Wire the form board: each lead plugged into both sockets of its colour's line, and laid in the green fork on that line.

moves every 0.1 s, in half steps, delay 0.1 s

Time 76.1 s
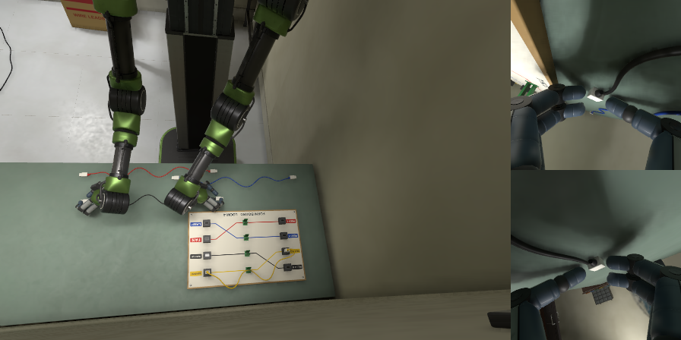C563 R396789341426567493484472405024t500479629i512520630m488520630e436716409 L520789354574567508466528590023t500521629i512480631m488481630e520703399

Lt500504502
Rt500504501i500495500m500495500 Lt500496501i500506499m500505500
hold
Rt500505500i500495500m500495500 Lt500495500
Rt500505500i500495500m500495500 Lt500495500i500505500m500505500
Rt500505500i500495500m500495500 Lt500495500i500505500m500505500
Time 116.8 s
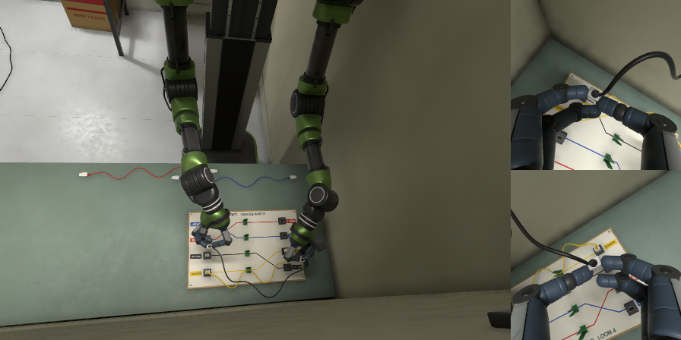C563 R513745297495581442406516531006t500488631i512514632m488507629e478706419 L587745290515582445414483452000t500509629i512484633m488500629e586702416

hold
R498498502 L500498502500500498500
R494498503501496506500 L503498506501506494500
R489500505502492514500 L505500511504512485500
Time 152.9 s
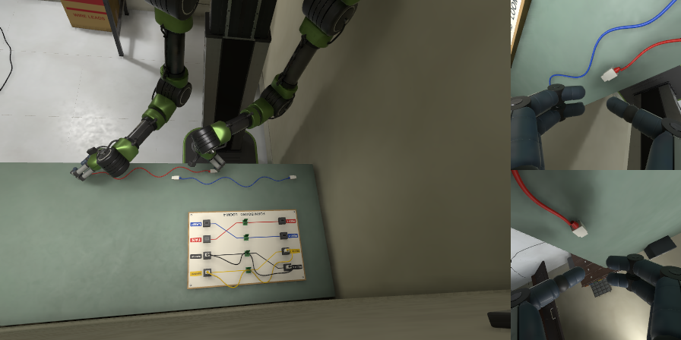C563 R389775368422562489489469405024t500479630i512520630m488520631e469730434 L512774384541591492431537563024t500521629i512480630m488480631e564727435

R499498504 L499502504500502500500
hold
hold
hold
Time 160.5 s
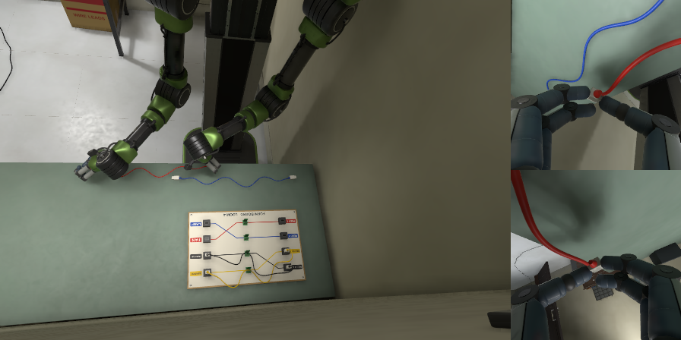C563 R390779369425565491487472405006t500487630i512514631m488506629e469730433 L511779383546588495437537568006t500512630i512485631m488493630e560725432

hold
hold
hold
R514492496496502499500t500507496i500492495m500497498 L520494497493498505500t500496498i500505498m500501499
R527484493491502495500t500513491i500487492m500492495 L539484493485496512500t500493496i500507497m500503498
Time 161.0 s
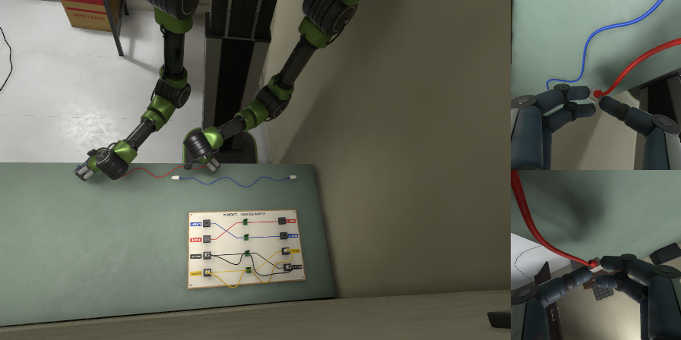C563 R390779369425565491487472405006t500487630i512514631m488506629e469730433 L511779384546588495437537568006t500512630i512485631m488493630e561725432

R550470484481500492500t500516488i500484490m500490494 L573472485476496517500t500492495i500508496m500504497
R568458479470496490500t500514490i500483489 L598460478470498518500i500509496m500504498
R582450476462490489500t500513492i500481489m500495498 L616452475464500515500t500492495i500511494m500504498
R588448475458486487500 L624450472461502511500t500491494i500513493m500504498
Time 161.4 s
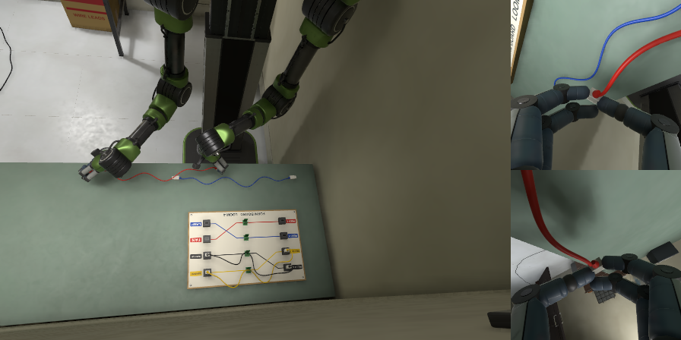C563 R397775366428567484486463408000t500490627i512515631m488499625e472730438 L522775380539591484433539563002t500510628i512485631m488497628e573729442

R589448473460488483500 L627448472462506503500t500490494i500514493m500504498
R589448471463490480500 L629448470463510497500t500488492i500516491m500504497
R591450468465490478500 L629448468462514489500t500487491i500517490m500505497
R594454464465488476500 L631452465464514482500i500518490m500505497
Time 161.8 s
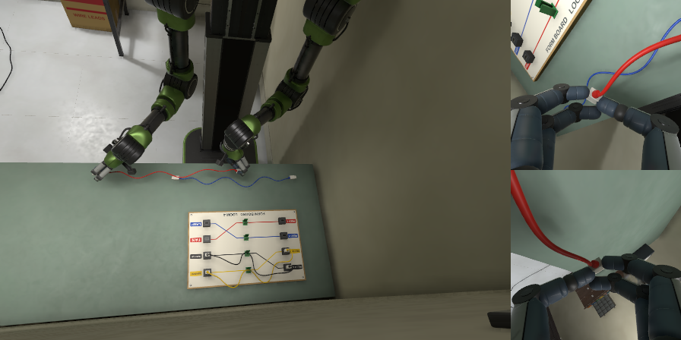C563 R412767361435568465487445418000t500490627i512515631m488498626e475730447 L541767375535587465433549556000t500509628i512484631m488500626e584730454

R600462459467490476500t500513493i500480488m500496498 L632462459469512478500t500486491i500519489
R609468452466494474500 L631472451479508474500
R614482445472498471500 L630486441489504477500
R619492439478502471500 L627494434496500480500
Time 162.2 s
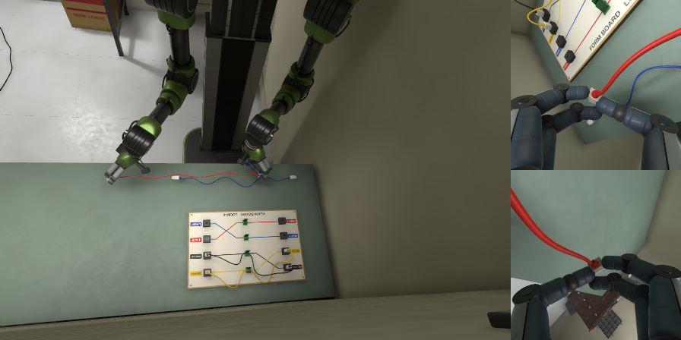C563 R426761354444568451484434427000t500490628i512515631m488498626e475730450 L560761369539577450441563551000t500509627i512484631m488501626e587729461

R622500432482504468500 L626502430498496488500
R624502430484506468500i500479486m500496497 L626504428497496492500
R624504430484508466500 L628504425501494496500
R624504432486508466500 L630504425506494499500t500487492m500505497
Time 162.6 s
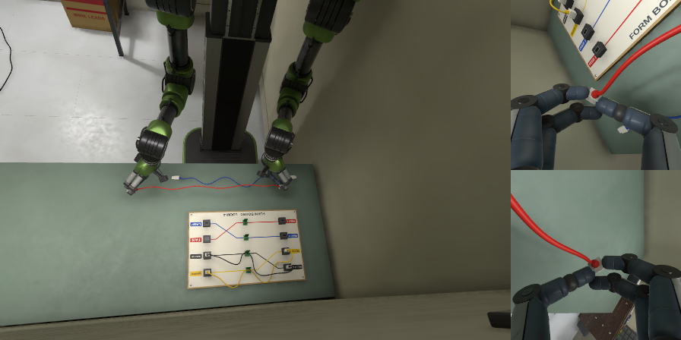C563 R447761342456570444469429436000t500490628i512515632m488498626e473730445 L582760356546573449446568549000t500508627i512484631m488501626e584730457

R624504432494508465500 L630504425508494503500
R622504432504508465500 L628504427507494507500
R613502435514508470500 L617502435509494509500
R599500441519506475500 L604500443511496511500t500487493i500520488
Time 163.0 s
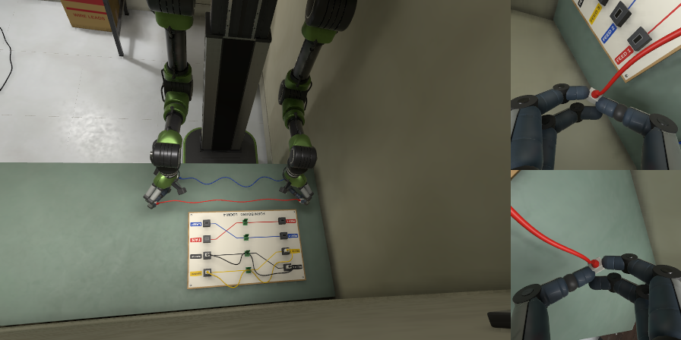C563 R467761332466575444454435440000t500490628i512515632m488498626e473730434 L602761345546576453443565551000t500508628i512484631m488501626e583730443

R579500454520504481500 L583498453511498509500
R560500464516502486500 L562498466509498509500t500489494i500519489m500504498
R536498479 L538498481t500492496i500516490m500501499
Lt500496499i500514492m500498500
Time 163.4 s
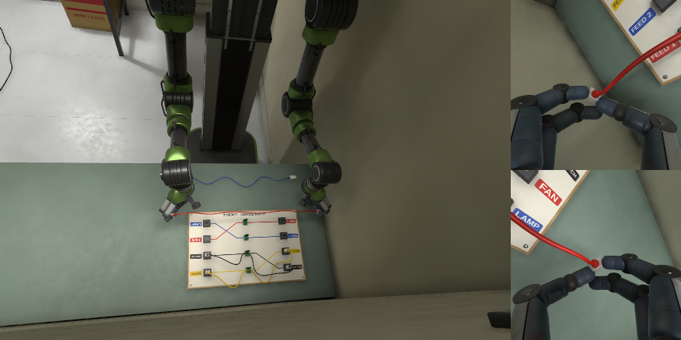C563 R480762324472584453446446436000t500490628i512515632m488498626e475728421 L615762337542581459439559553000t500509628i512484631m488501627e587728432

R506498499 Li500513492
R500498502500500498500 Lm500499500
hold
hold
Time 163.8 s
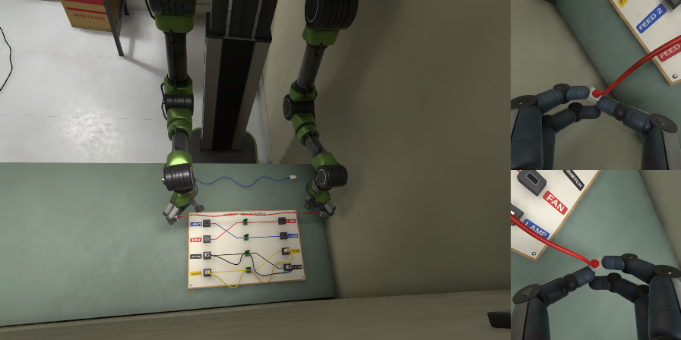C563 R481762323474585453445447435000t500490628i512515632m488498626e476728421 L617762336542581459439558553001t500510630i512484631m488499627e587728432

R498524500t500512494i500478485 L500524500502500500500
R498550500500500498500 L500550500
R496586501 L502586500
R494604501 L502606502
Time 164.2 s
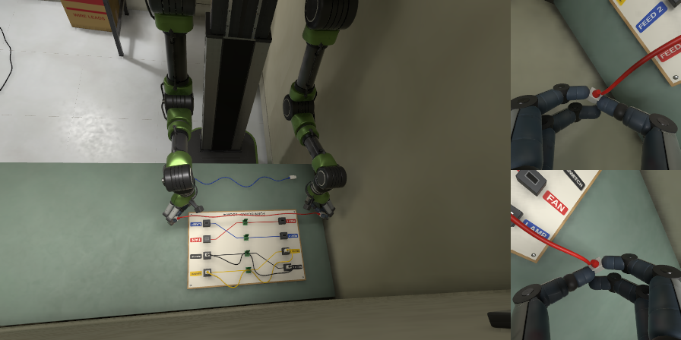C563 R481766323474585454445448435000t500490628i512515632m488498626e475728422 L617766336542582460439558554001t500510630i512484631m488499627e587728432

R496600502 L502604502t500494497i500514492m500501500
R496584502 L501586504t500492496i500515491m500502499
R498566502 L500566502t500490494i500516490m500503498
R499554504 L501554504t500489493i500518489m500504497
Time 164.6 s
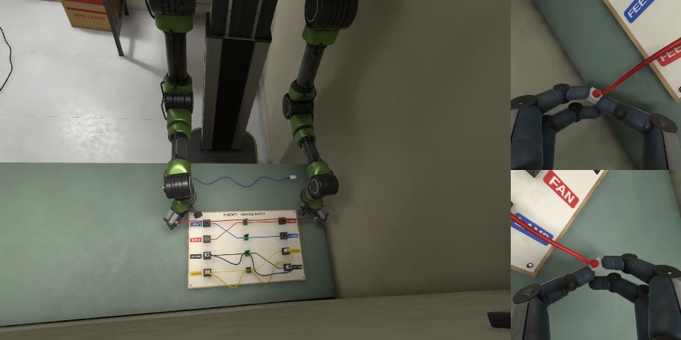C563 R481781323474585454445448435000t500490629i512515632m488498626e475728423 L617782336542582460439558554001t500510630i512484631m488500627e587728433

R499536504 L500536502t500487492i500519488m500505497
R501518504 Lt500486491i500520487m500506496
R510502503498502498500 L500504502498498502500t500490494i500518489m500503498
R523492505498506496500 L501494504495496505500t500494497i500515491m500499500
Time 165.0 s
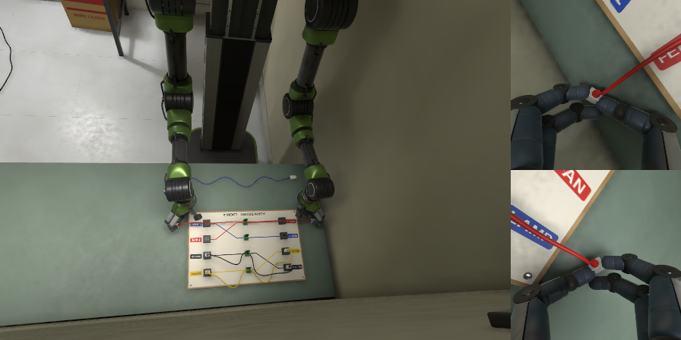C563 R481787323474585453445448435000t500490629i512515632m488498626e475728424 L617788336542582460439558554000t500509629i512484631m488501626e587728433

R539488507495508493500i500478484 L501492504493492509500t500496499i500514492m500498501
R551484508495510489500 L499490504491488511500
R560482509492512487500 L499492504489488511500
R564482508492514487500 L496494502489486511500
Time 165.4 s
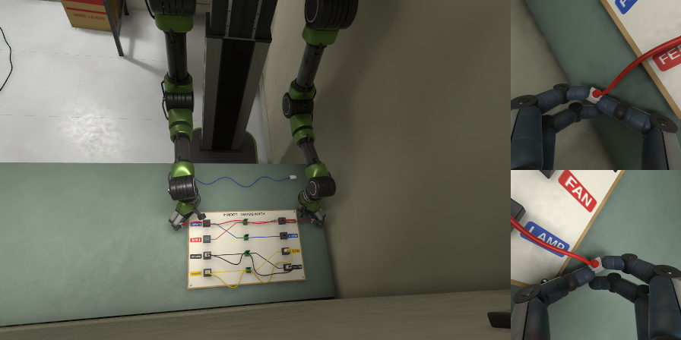C563 R485786324475585453441448438000t500490629i512515632m488498626e475728425 L617787336540582459435557550001t500510630i512485631m488500627e587728434

R566482508492514487500 L496496502487486512500
R566482510492514487500 L496496501488486514500
R564482508492514487500 L494498503488486514500
R561482504490514485500 L492500503488486514500
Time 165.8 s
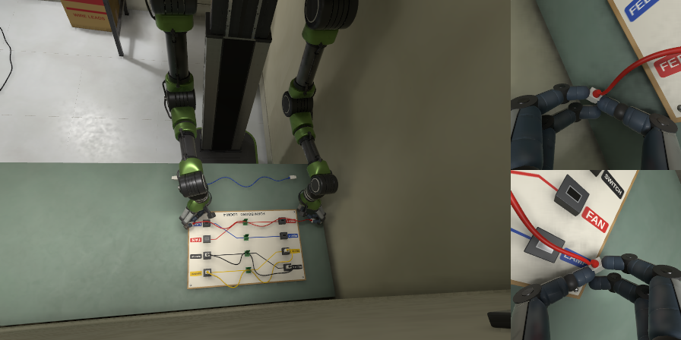C563 R497783325477584451432450446000t500490629i512515632m488498626e477729427 L617786336538582457427555540001t500510630i512485631m488499627e587729437

R550484500488518481500 L482496502484482516500
R535486494483524476500 L470490502478478519500
R521488489480530472500 L462484501473472524500
R512488486480532468500t500512495i500478483 L454482502471470526500
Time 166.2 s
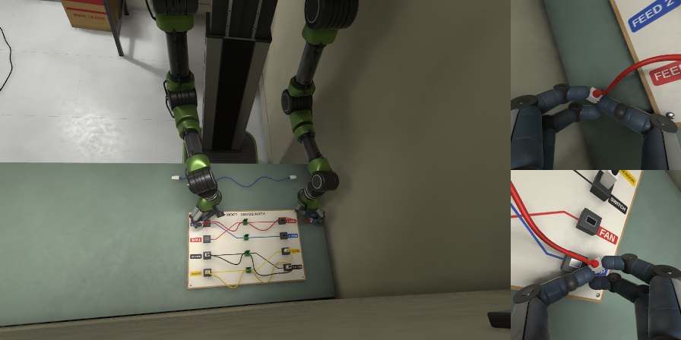C563 R505781324480583447422454457000t500490629i512515632m488498626e477729429 L614786336535581453418551527001t500510630i512485631m488499627e585729442

R510490485480532468500 L454480500471468528500
R508492483482532468500 L452482500473470530500
R510492481482532468500 L453484498476470531500
R510492481482532468500 L453484498476470533500
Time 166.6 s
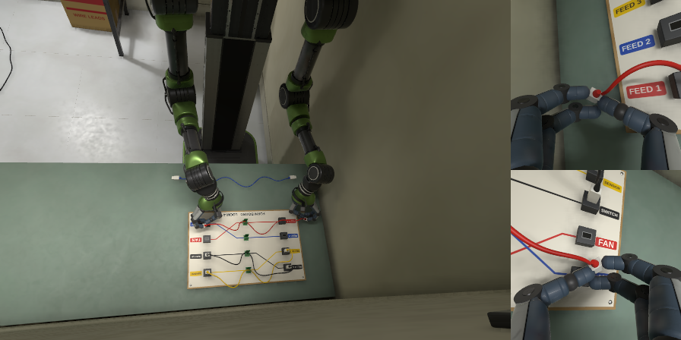C563 R507779322484580443410464474000t500490629i512515632m488498626e476730432 L607783336532579448410542508001t500510630i512485631m488499627e584730448

R510492481482532468500 L451484498476468531500
R509492479480532470500 L447484497472468530500
R509494479480534470500 L443486497471468528500
R510496481480534470500 L443486497471468528500
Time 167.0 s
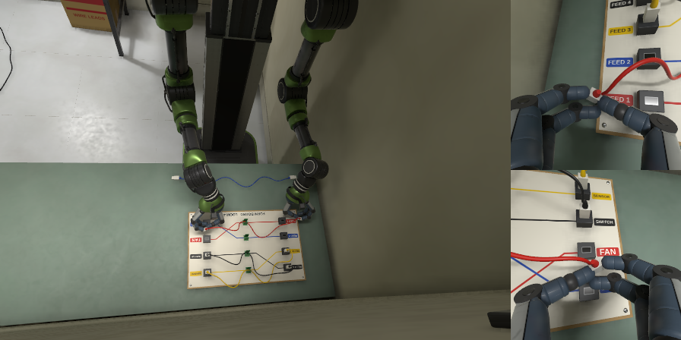C563 R509778318487577437402480496000t500490629i512515632m488498626e475730435 L598780335528576442404523485001t500510630i512485631m488499627e582730456

R510498481480534468500 L443488497471468528500t500493496i500514491m500501499
R510498481480532468500 L445490497473470530500
R510498481482528470500 L449490496475472527500t500494497i500513492
R508498483485524474500 L455490496479476525500t500493497i500515491
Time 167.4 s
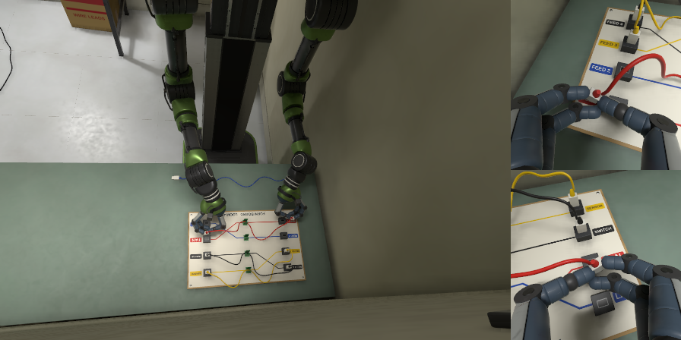C563 R510778314487572432401498516000t500490629i512515632m488498626e474730437 L590779334527572436406505466001t500510630i512485631m488500627e582729462

R506498487487520479500i500477482 L463492497482480520500t500495498i500513492m500500501
R505498489490516485500 L472494500488486518500
R503498496t500517487i500481490m500495496
Lm500500499
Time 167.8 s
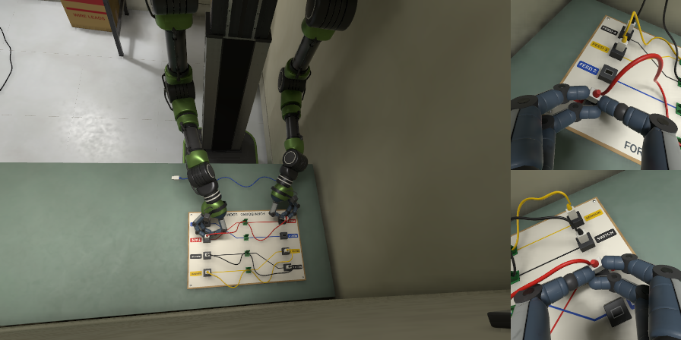C563 R511778312487569429404510527000t500490629i512515632m488498626e474730437 L584778333526569433411491456001t500510630i512485631m488499628e582729464

hold
L498498500498500500500
hold
hold
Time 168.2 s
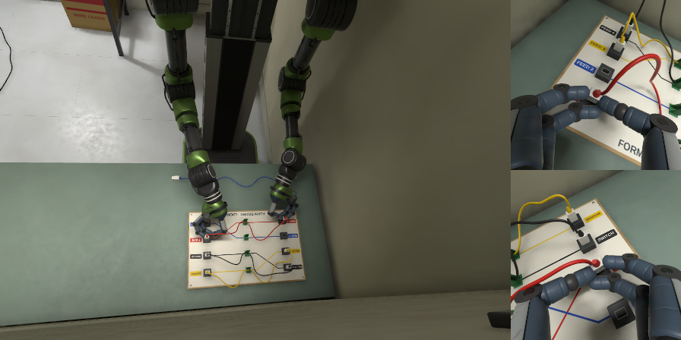C563 R511778311487568428405511528000t500491628i512516632m488498626e474730437 L583777333526569432411489455001t500510630i512485631m488499627e582729465

hold
hold
hold
hold
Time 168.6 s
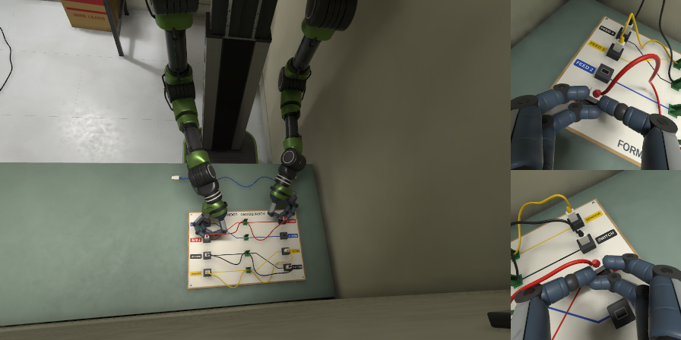C563 R511778311487568428404511528000t500492628i512516632m488498626e474730437 L583777333526569432411489455001t500510630i512485631m488499627e582729465

R498498502 L498498502
hold
hold
hold
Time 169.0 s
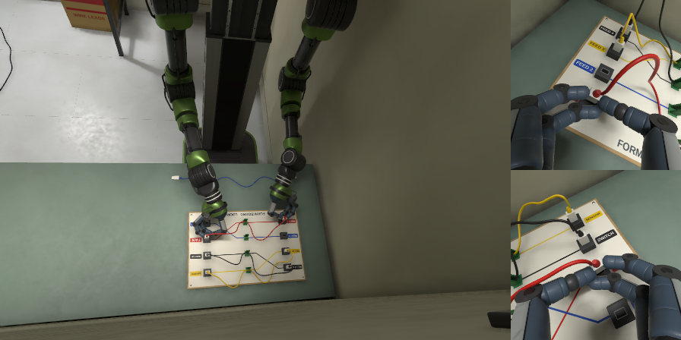C563 R511777311487568428404511527000t500492628i512516632m488498626e474730437 L583777333526569432411489455001t500510630i512485631m488499627e582729465

R502504502499500504500 L498506502500500498500
R504510501499498506500 L498512502
R506512501499498506500 L498516502498502498500
R504512501 L498514500
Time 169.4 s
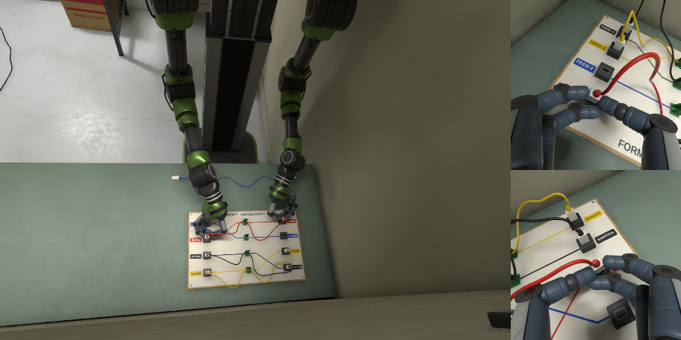C563 R512778311486568428404509527000t500492628i512516632m488498626e474730437 L583779333526568432411490455001t500510630i512485631m488499627e583729465

R502510502 L500510500
R500510502 L500508502
R500506502499500496500 L498506502501500504500
R502504502499500492500 L498504502499500508500
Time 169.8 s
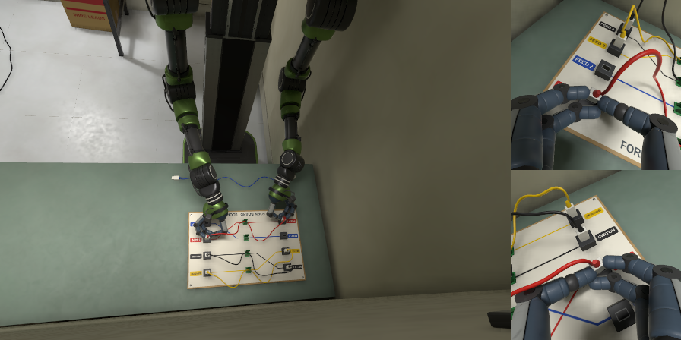C563 R512780311486568428404508527000t500492627i512516632m488498626e474730437 L583781333526568431411489456001t500510630i512485631m488499627e582729464

R502502502500500488500 L496504502500500512500
R502502502502500484500 L498504502498500516500
R498504502502500482500 L500506502498500518500t500493496i500515491m500501500
R494506501502500482500 L502508502498500518500t500491495i500516490m500503499
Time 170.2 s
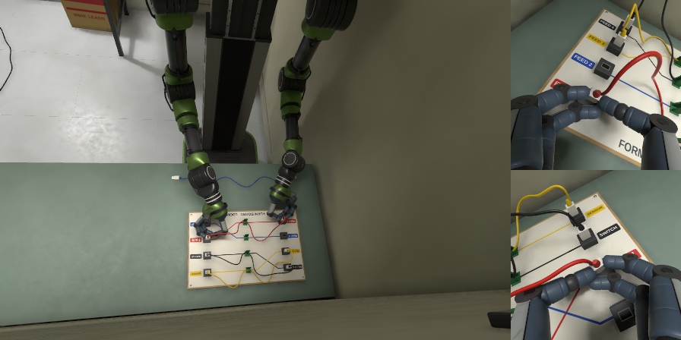C563 R513781311490569428405514527000t500492627i512516632m488498626e474730437 L583781333522569431412483456001t500510630i512484631m488499627e582729464

Lt500489494i500517489m500504498
Lt500488493i500518488m500505497
Lt500487491i500520487m500505496
Lt500486491m500505496
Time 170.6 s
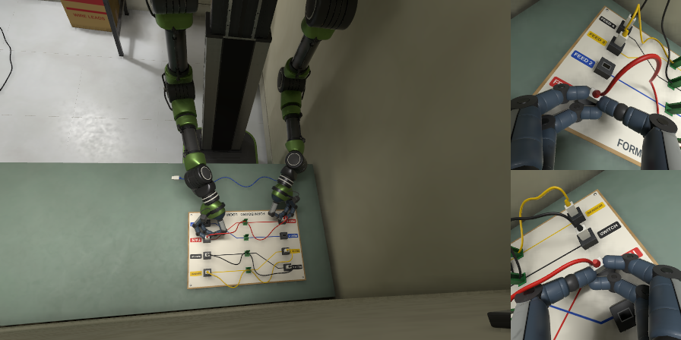C563 R512781311495569428406521527000t500492627i512516632m488498626e474730437 L583781333517569430413477456000t500509629i512484631m488501627e582729464

hold
Lt500487492
R498508502 L498506500
R500512500 L496510501
R500516500502500500500 L496514499502500502500
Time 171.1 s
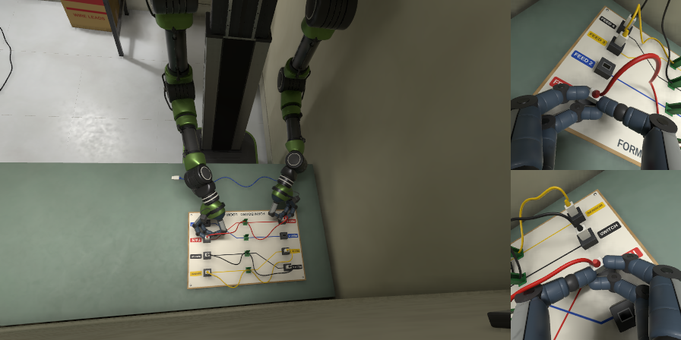C563 R512781311495569428406521527000t500492627i512516632m488498626e474730437 L583781333517569430413477456000t500509629i512484631m488501626e582729464

R500518500504500499500 L496518499504500501500
R502522500508500501500 L496518497508500503500
R502524498514500502500 L495520495512500502500
R504524498520500501500 L493520495518502502500
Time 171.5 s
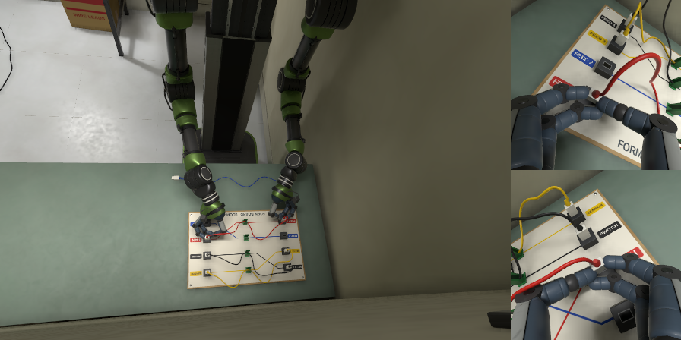C563 R512781311495570429406521527000t500493627i512516632m488498626e474730436 L583782333517571431413478455000t500509628i512484631m488501626e582729463

R504524499524500501500t500513491m500495498 L492520497523502503500t500488494i500521486
R502522502527500503500 L492518499527502503500
R500514502527500503500 L494516503529500504500t500485489i500519491
R496514502523500503500 L497512504525500503500
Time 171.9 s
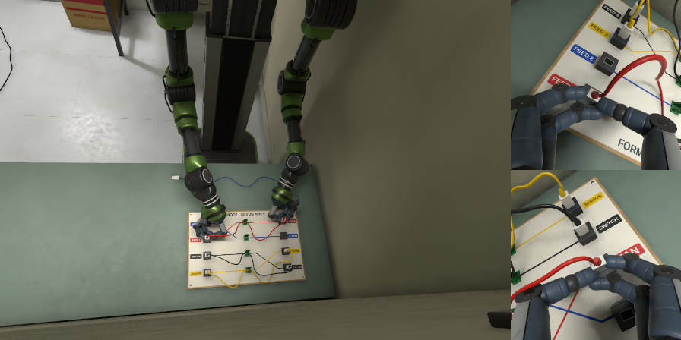C563 R513783311494578437406517529000t500493626i512517633m488498626e475730432 L583783333516578439413482454000t500508628i512483631m488501626e582730459

R496514501516500502500 L500512502
R496514499 L500514500
R498514496 L498512498
R500514498
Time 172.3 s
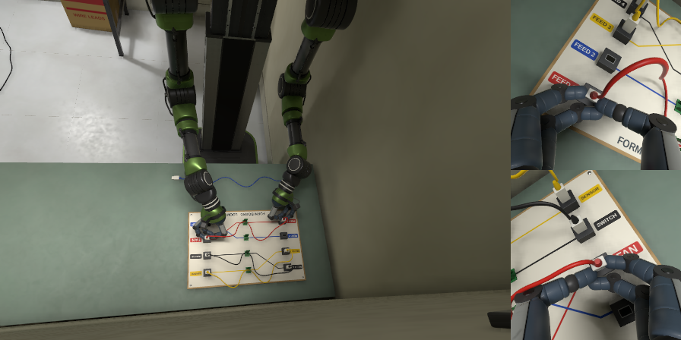C563 R513783311494582443406514530000t500493626i512517633m488497626e476729430 L583783333516582446413485452000t500507627i512482631m488502626e582730457

R502514500 L494512501t500487491m500504498
R502514502
R501514504 L497512504
R499514504
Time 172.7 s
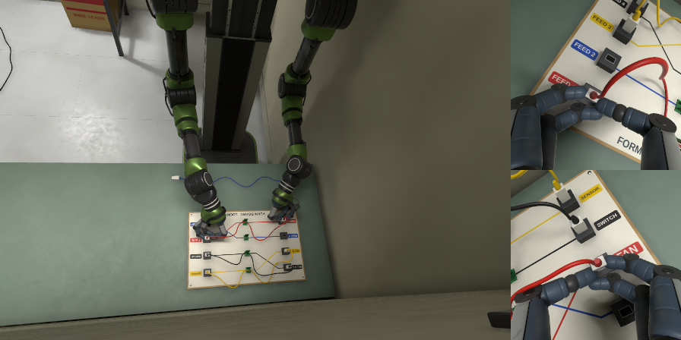C563 R513783311494582444406513530000t500493626i512517633m488497626e476729430 L582783333516582446414485452000t500507627i512482631m488502626e582730457

R498514502 L499512504
R498512500 L498510502
R498506500 L498504502
R498502502 L499500504
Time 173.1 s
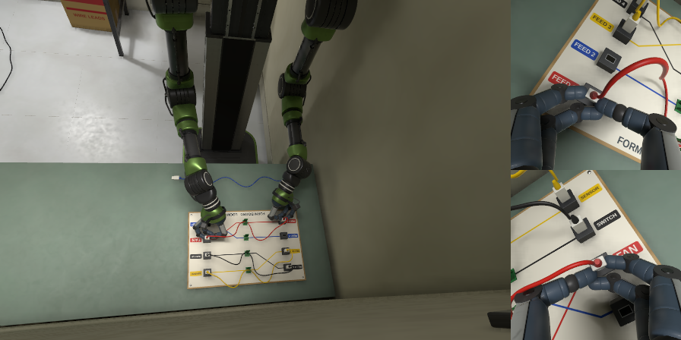C563 R513783311494582444406513530000t500493626i512517633m488497626e476729430 L582783333516583446413485452000t500507627i512482631m488502626e582730457

R498496502 L499494504
R498494502 L499492504
hold
Lt500490494i500518490m500502499
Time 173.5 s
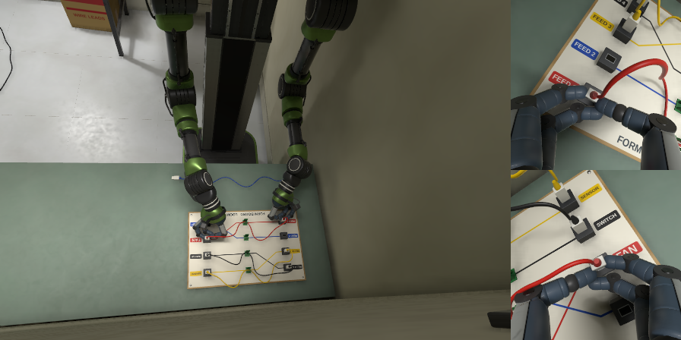C563 R513783311494583444406513530000t500493626i512516633m488497626e476729431 L582783333515583447413485452000t500507627i512483632m488502626e582730457

hold
Lt500489492i500519489m500503498
Lt500487491i500520488m500504497
R498500502
R498504502 Li500521488m500505497
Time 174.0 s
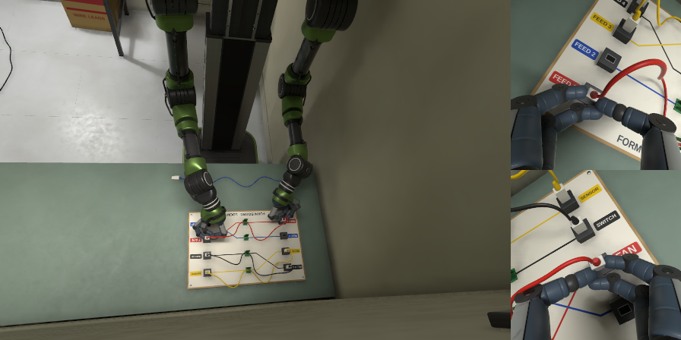C563 R512782311493583444406513530000t500493626i512516633m488497626e476729431 L582783333515583447413485452000t500507628i512483632m488502626e582730457

R500508500
R500512500
R500516502
hold
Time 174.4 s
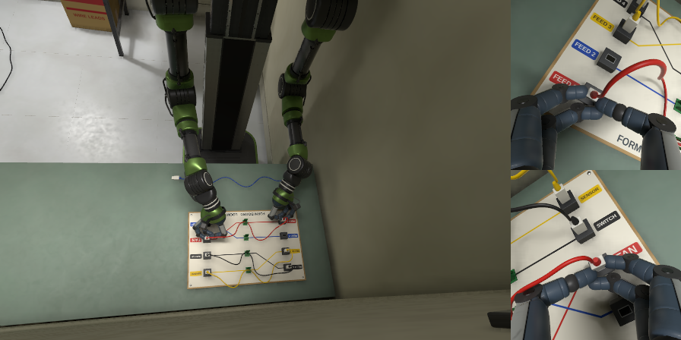C563 R513783311493583444406513530000t500493626i512517633m488497626e476729430 L583783333515583446413485452000t500507628i512483633m488502626e582730457

hold
hold
R498514502
R498516500502498500500
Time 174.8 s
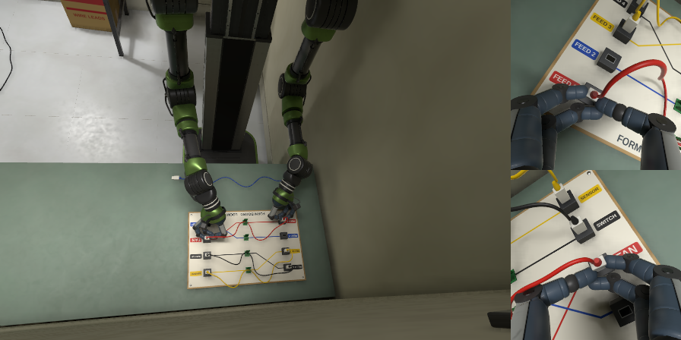C563 R512783311493582444406513530000t500493626i512517633m488497626e476729430 L583783333515583446413485452000t500507628i512483633m488502626e582730457

R496518501502492500500
R496518501502486500500
R496518502502486500500
R497518504502494500500 Li500521487
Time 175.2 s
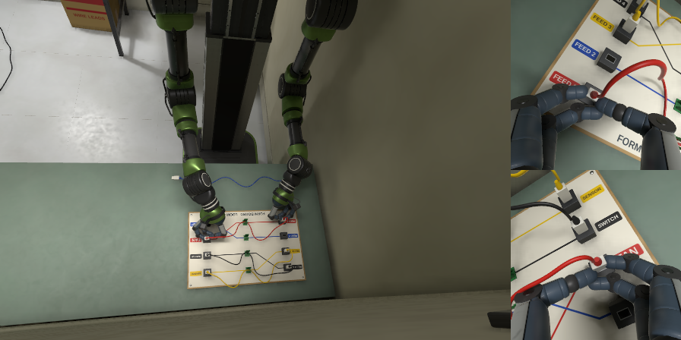C563 R512783311496582443405513526000t500493626i512517633m488497626e476729430 L583783333515583446413485452000t500507628i512483633m488502626e582730457

R497520504502510502500
R499518506502526502500
R502518504502526500500
R502518502502516500500
